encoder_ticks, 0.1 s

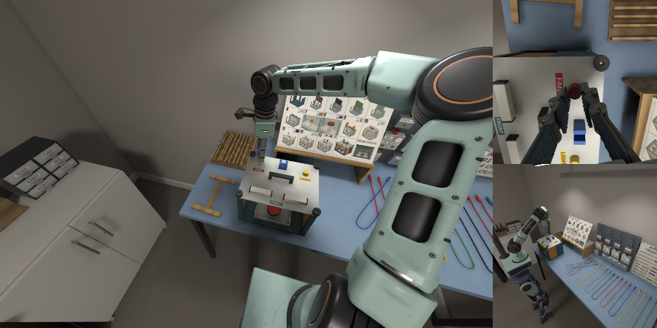R joints 21 48 73 98 -48 72 -41, 468 229 243, 0 0 -100, 97 26 0, 19. Torso joints 438. Base. Head 15 49. Camera -5 156 732, 64 18 -75, 27 -96 0
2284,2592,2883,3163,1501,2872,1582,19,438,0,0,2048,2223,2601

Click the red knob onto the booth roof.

2283,2595,2877,3172,1496,2862,1586,0,438,0,0,2048,2223,2601
